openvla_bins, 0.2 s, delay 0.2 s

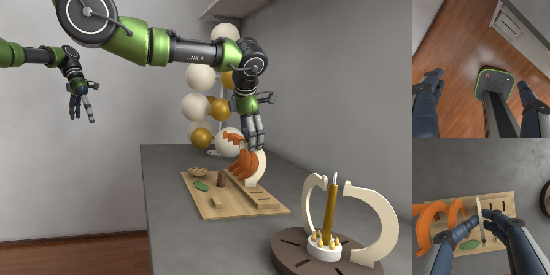R 128 20 752, 20 96 17, 22 13 -97, 2, tips 0 -11 145, 12 8 147, -12 8 147. L -477 -78 1068, 4 97 25, 73 14 -67, 126, tips 0 75 145, 12 -74 147, -12 -74 147. Camera 1098, 5 -98 -19

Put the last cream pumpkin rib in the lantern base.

128 123 130 123 126 127 0 128 128 128 128 128 128 128 128 128 128 128 128 128 128 128 255 128 128 128 128 128 128 128 128 128
